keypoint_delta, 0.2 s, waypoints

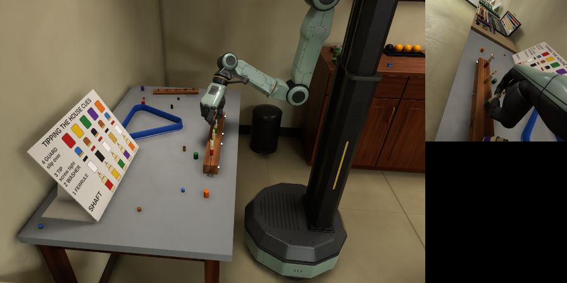R 13 668 1141, -1 100 -3, -53 -3 -85, 1, tips 22 41 128, 25 67 131, 8 54 76, -13 52 68. Base. Camera 767, 0 55 83, 100 -1 0

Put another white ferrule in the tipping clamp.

R501500500496500496501500504t500501500i500499500m500499501r500500500 B500500501
